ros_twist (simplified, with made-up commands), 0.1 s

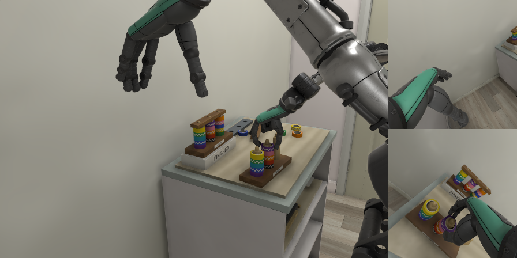R 445 -88 110, 0 0 -100, 100 8 0, 42, tips 15 14 124, 24 70 125, 7 72 125, -10 43 56, -22 42 51. L 406 437 422, 0 0 -100, -100 0 0, 96, tips 15 12 123, 21 -106 124, 4 -106 125, -13 -107 122, -28 -104 102. Base. Camera 105 811 532, 53 -77 -36, -83 -55 -5

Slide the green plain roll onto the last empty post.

right_twist: {linear: {x: 0.013, y: -0.039, z: 0.102}, angular: {x: 0.00, y: 0.00, z: 0.00}}
right_gripper: {position: 0.067}
right_thumb: {thumb_x: 0.000, thumb_y: -0.042, thumb_z: 0.000}
right_index: {index_x: 0.000, index_y: 0.056, index_z: 0.001}
right_middle: {middle_x: 0.000, middle_y: 0.046, middle_z: 0.000}
right_ring: {ring_x: 0.000, ring_y: -0.002, ring_z: 0.032}
right_little: {little_x: 0.009, little_y: -0.012, little_z: 0.041}
left_twist: {linear: {x: 0.000, y: 0.000, z: 0.000}, angular: {x: 0.00, y: 0.00, z: 0.00}}
left_gripper: {position: 0.096}
left_thumb: {thumb_x: 0.000, thumb_y: 0.000, thumb_z: 0.000}
left_index: {index_x: 0.000, index_y: 0.000, index_z: 0.000}
left_middle: {middle_x: 0.000, middle_y: 0.000, middle_z: 0.000}
left_ring: {ring_x: 0.000, ring_y: 0.000, ring_z: 0.000}
left_little: {little_x: 0.000, little_y: 0.000, little_z: 0.000}
cmd_vel: {linear: {x: 0.000, y: 0.000}, angular: {z: 0.00}}
